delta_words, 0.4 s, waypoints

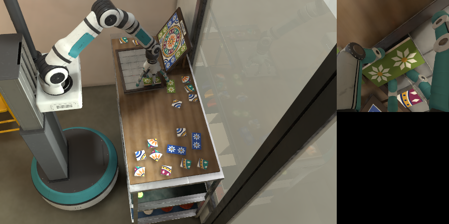R 27 1483 1205, 3 99 -10, -24 10 97, 53, tips 0 -35 146, 93 -30 143, 20 28 146, -20 27 147, -93 -30 143. Base. Camera 1539, 7 83 55, 100 -9 0

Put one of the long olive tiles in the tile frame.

R down 4 close 14t500506499i500500500m499496499r500495498l500500500 B500500500
